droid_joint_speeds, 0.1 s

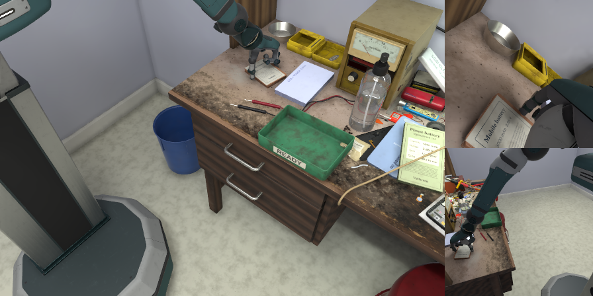R joints -71 95 48 0 -3, 272 660 17, 3 -1 -100, 28 96 0, 49, tips 15 3 124, 15 90 125, 6 44 66. Torso joints 828. Camera 768 -56 685, -45 46 -76, 75 66 -5

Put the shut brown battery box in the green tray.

[0.00, -0.01, 0.01, 0.00, 0.00, 0.64, 0.000, 0.000, 0.000, 0.000, 0.000, 0.000, 0.000, 0.000, -0.013, 0.000]
